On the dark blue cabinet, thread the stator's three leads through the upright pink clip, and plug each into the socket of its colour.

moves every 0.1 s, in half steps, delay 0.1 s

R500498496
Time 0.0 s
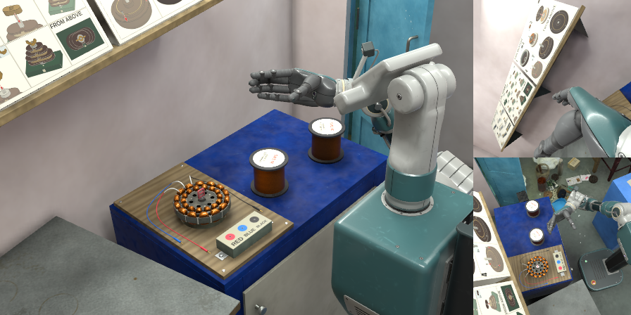C534 R511651537421484441440500580096t515488623i521606624m504606625r487607622l472604602e605731540

Rm500498500
Ri498500500m500481499r500489501l500498501
Ri496500500m500456485r500458494l502476507
Ri495500500m502445462r502437467l506446496
Rm502460457r503450448l507440468
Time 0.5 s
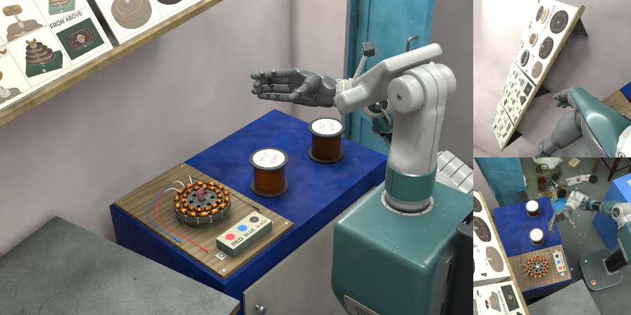C534 R511651537421484441440501580091t515488623i519605624m504583622r487589622l472597606e605731540

Ri498500500m502483470l505462455
R499500497l501489465
Rm500499494l500500486
Rm500500495r500501495l500501494
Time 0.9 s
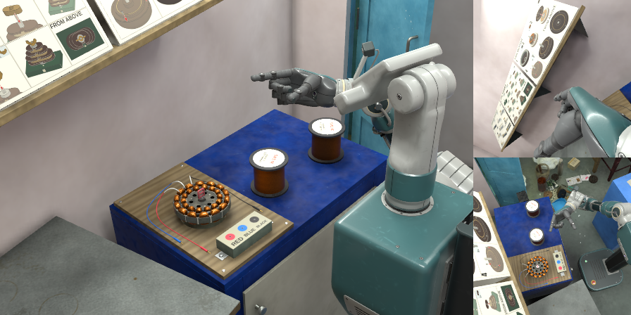C534 R511651537421484441440501580071t515488623i515605624m506543579r490539571l479538566e605731540

hold
hold
Re504500489
Re509498482
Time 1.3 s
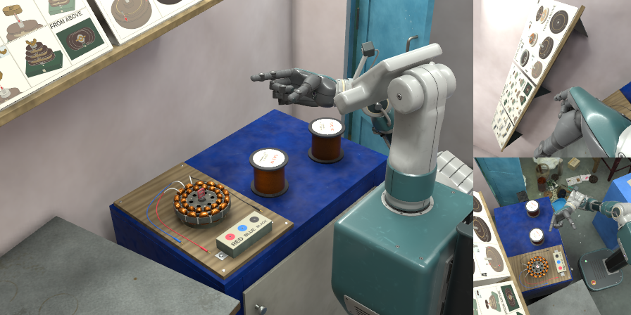C534 R511651537421484441440501580072t515488623i515606624m506543574r490540566l478539560e605731540

R499500495e509496477
Re510496476
Re511494474
Re513492470
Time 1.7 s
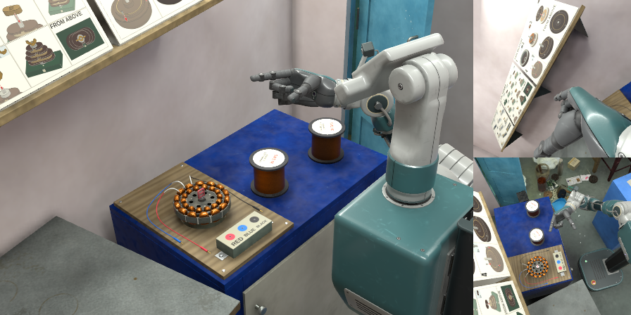C534 R511651537421484441440501580072t515488623i515606624m506543574r490540566l479539560e607730536

R499500497e513488466
Re515486463
Re515484460
Re515482460
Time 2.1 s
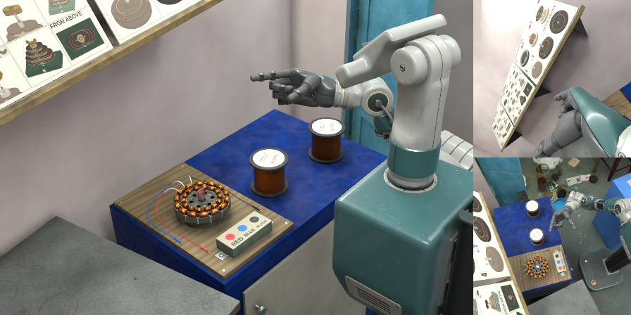C534 R511652537421484441440501580072t515488623i515606624m506543574r490540566l479539560e609728530

Re515480460
Re515478460
Re515476460
Re514474462
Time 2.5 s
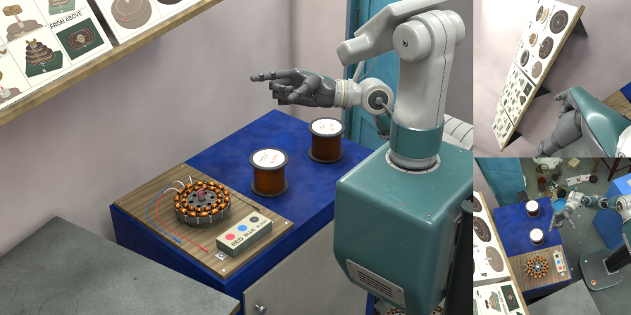C534 R511652537421484441440501580072t515488623i515606624m506543574r490540566l479539560e612723521

R499500497e513472463
Re513472463
Re510470464
Re509470466
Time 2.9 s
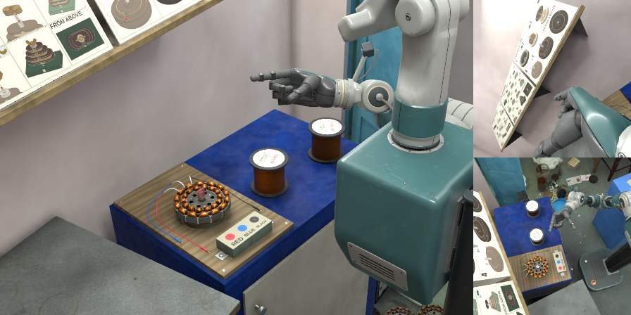C534 R511652537421484441440501580072t515488623i515606624m506543574r490540566l479539560e614717513

Re508470467
R499498497e505474473
Re503478479
Re503482483
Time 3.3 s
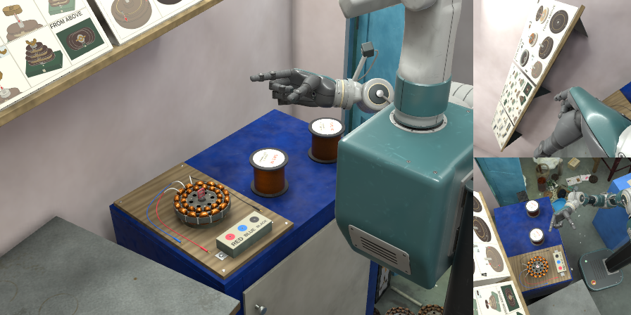C534 R511652537421484441440501580072t515488623i515606624m506543574r490540566l479539560e616711506

Re504486486
hold
Re501494494
hold
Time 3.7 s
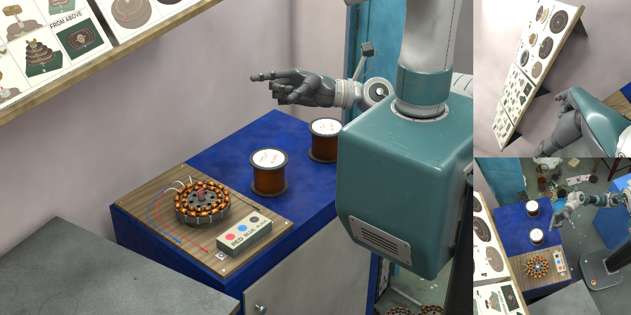C534 R511652537421484441440501580072t515488623i515606624m506543574r490540566l479539560e616709504

hold
hold
hold
B503496500
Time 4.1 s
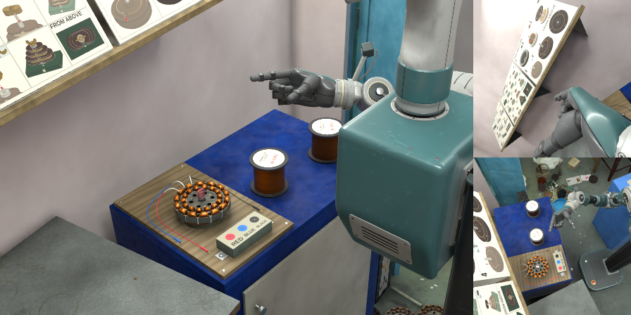C534 R511652537421484441440501580072t515488623i515606624m506543574r490540566l479539560e616708503

B511487500
R500498500 B520475500
B528465500
B531460501
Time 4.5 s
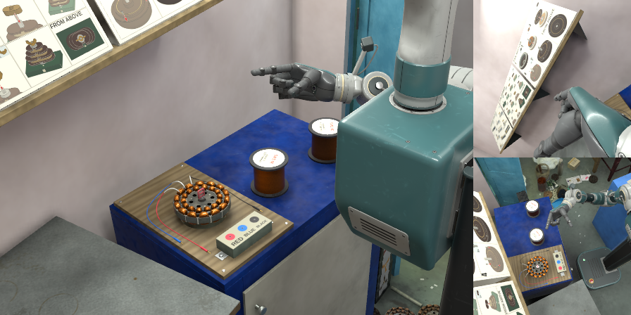C534 R512651544421484441440500580072t515488623i515606624m506543574r490540566l479539560e617708509

B530462501
B524470500
B516481500
hold
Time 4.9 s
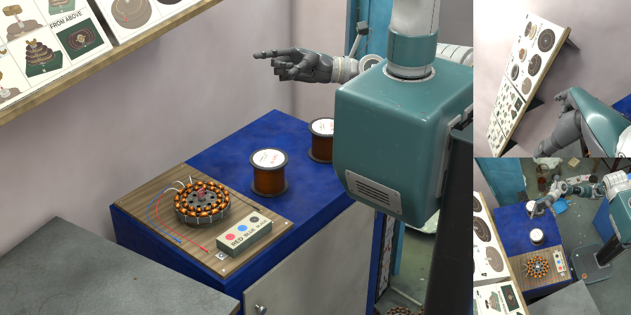C534 R514652566421483441440501580072t515488623i515606624m506543574r490540566l479539560e619708530

hold
hold
hold
hold
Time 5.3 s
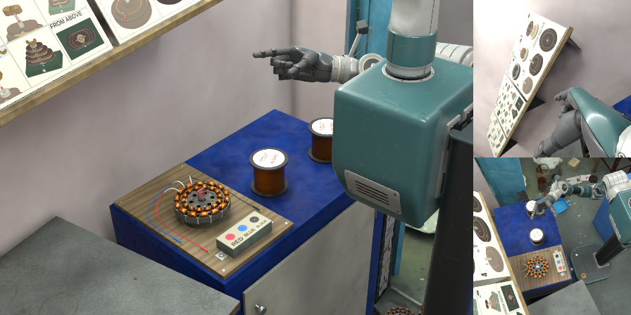C534 R513651564421484440439500580072t515488623i515606624m506543574r490540566l479539560e619708532

hold
hold
hold
R498492496494494506500t500501500i500499500
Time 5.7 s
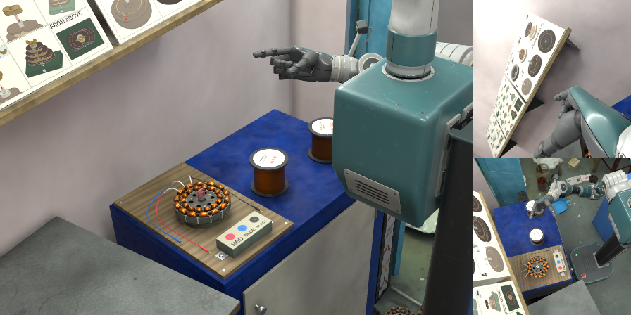C534 R514651566421484440440501580072t515488623i515606624m506543574r490540566l479539560e619708532

R496486502483488513500t500506502i500494502
R494480506473482519500t500511501i500489501
R494474506464478521500t500514500i500485498
R496474507460474520500t500511498i500488496
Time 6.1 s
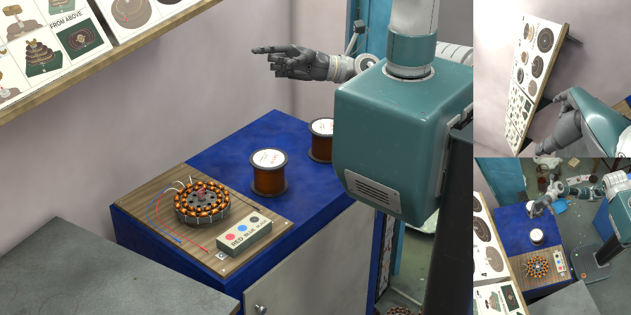C534 R513648567430467437432506573058t515496625i515596626m506543574r490540566l479539560e614710532

R496476507458474519500t500509493i500490489
R496480507456474516500t500511486i500489484
R495484504456474511500t501510485i501490487
R495488504455474508500t501510489i501490494
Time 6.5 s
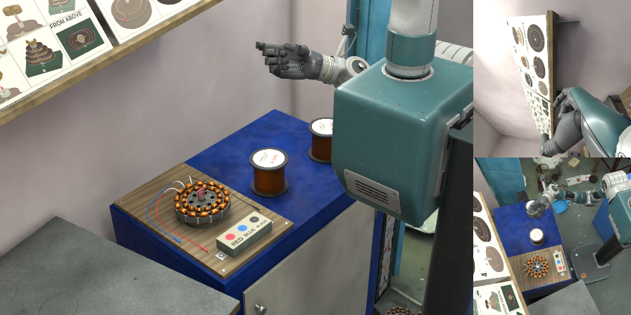C534 R513642569448439441418517555034t516512614i516578611m506543574r490540566l479539560e606712532

R493490503454476507500t501512495i501490499
R493494500453478505500t501510498i502488500
R491500499452478502500t501510499i502488500
R489502498452478499500i501495500
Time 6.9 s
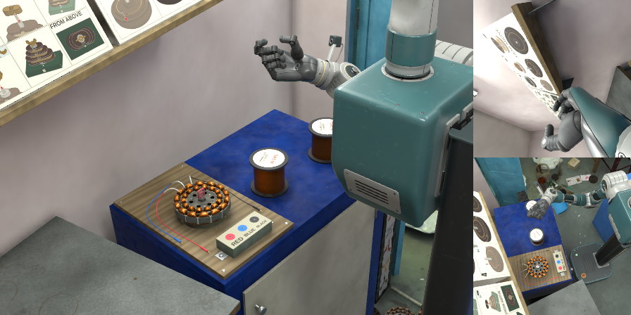C534 R512640571459419458410529531015t517525606i518565608m506543574r490540566l479539560e604713531

R486504496453478497500t500504500i500495500
R485508494452480495500t500506500
R484512492450480494500t499500500i500497499
R481514489451480492500t501504497i502491496m500500498r500500498l500501498
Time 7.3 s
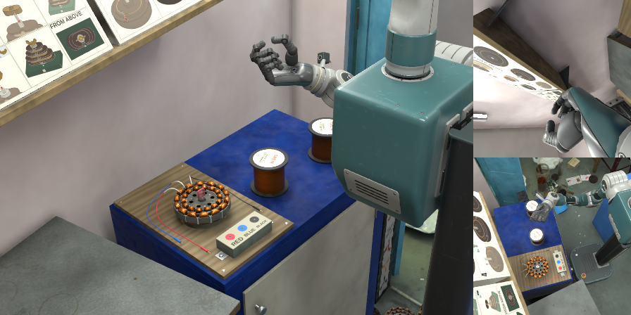C534 R509641572462409484408538505004t517532606i518559608m506543574r490540566l479539560e606712530

R478516487452482490500t500501500i500499500m500501500r500500499l500501500
R477520484453484488500t500503501i499502501m500500501r500500501
R476524481452486487500t500502501r500500501
R474524477452486487500
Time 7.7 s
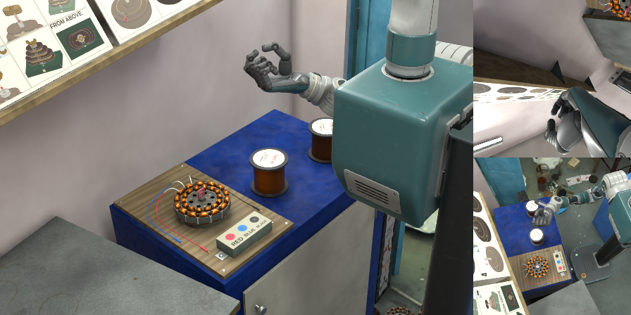C534 R504645571455412512412542478001t517534606i518558607m506544574r490540566l478539560e612710532

R470526475451486485500
R470528473451486485500
R469530470452488483500
R468534467453490481500
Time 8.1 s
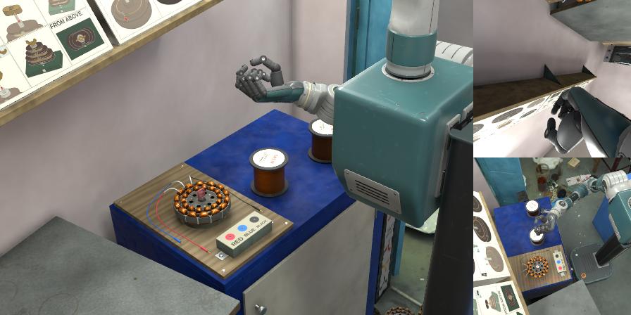C534 R497652567444426538419539455000t518536606i518559608m506543574r490540566l478540560e620702544

R469536465453490481500
R468538464452492479500
R468540460452492479500e471466553
R470542461453494477500e465484535
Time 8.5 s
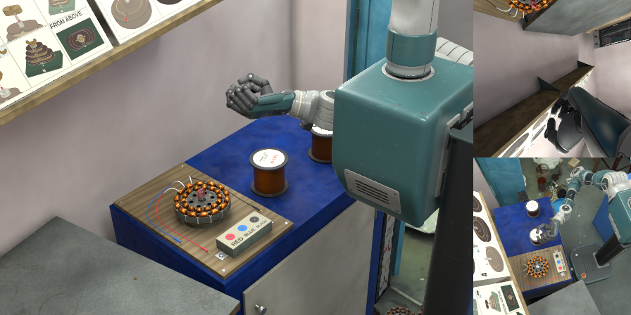C534 R491661561432453556427531439000t518536606i518559608m506543574r490540566l478540560e620689563

R470542457453494477500e459492527
R470544457456496476500
R469548458457496474500
R470548457455496473500
